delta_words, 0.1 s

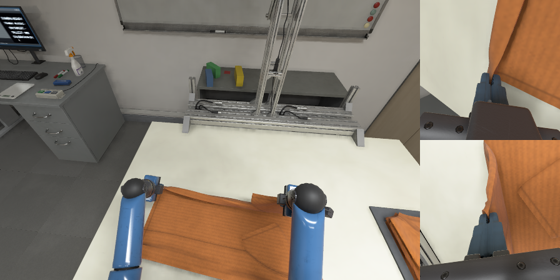R 269 658 335, 9 91 40, -19 41 -89, 3. L -221 753 459, 11 83 55, -16 56 -81, 5. Base. Head 0 45. Camera 815, 0 71 71, 100 0 0

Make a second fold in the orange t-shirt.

R left 7 down 6 near 32 tipaway 1 open 2 L left 1 down 2 near 9 tipaway 1 close 1 B500500500
